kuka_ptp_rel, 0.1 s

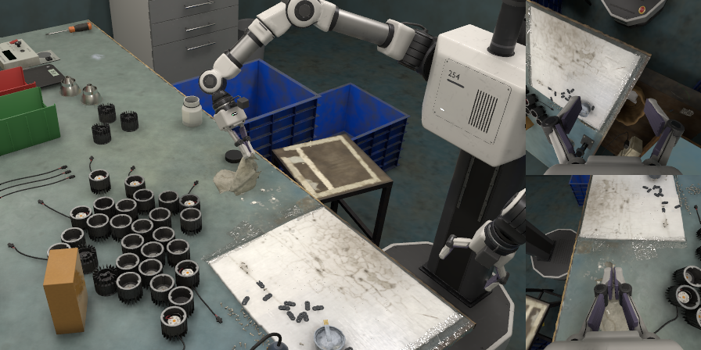R joints 118 28 68 27 -72 48, 608 -343 155, -7 70 -71, 100 9 0, 2. L joints 143 26 101 -2 -45 6, 538 325 210, 0 -34 -94, -34 88 -32, 96. Torso joints 619. Camera 1404 721 1060, -50 -63 -59, -80 60 4

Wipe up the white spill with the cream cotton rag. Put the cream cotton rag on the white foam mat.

R: PTP_REL {A1 -0.80, A2 -1.09, A3 0.91, A4 0.93, A5 1.60, A6 -0.67}
R: GRIP(1.4)
